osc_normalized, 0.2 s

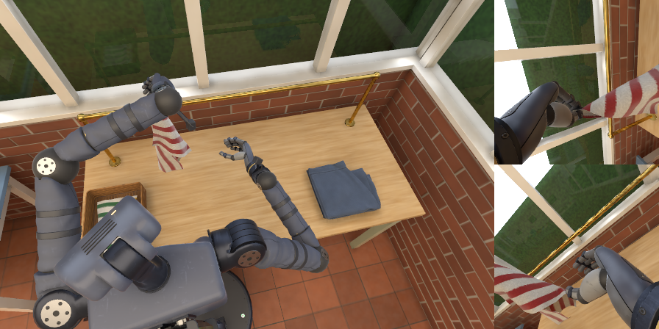R 479 -290 359, 57 80 -19, 81 -58 0, 40, tips 15 19 124, 21 75 125, 4 74 125, -12 75 121, -27 76 109. L 589 -85 586, 45 62 -64, -78 62 5, 0, tips 15 -43 124, 21 -53 126, 4 -48 126, -13 -47 122, -27 -49 109. Base. Camera -104 -151 1273, 46 -19 -87, -32 -95 3

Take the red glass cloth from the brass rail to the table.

[0.015, -0.001, -0.005, 0.000, 0.000, 0.024, 0.15, 0.000, 0.000, 0.000, 0.000, 0.000, 0.000, 0.000, 0.000, 0.000, 0.000, 0.000, 0.000, 0.000, 0.000, 0.000, -0.025, 0.000, -0.004, 0.008, 0.008, -0.169, 1.00, 0.000, 0.000, 0.000, 0.000, 0.000, 0.000, 0.000, 0.000, 0.000, 0.000, 0.000, 0.000, 0.000, 0.000, 0.000, 0.000, 0.000, 0.000]
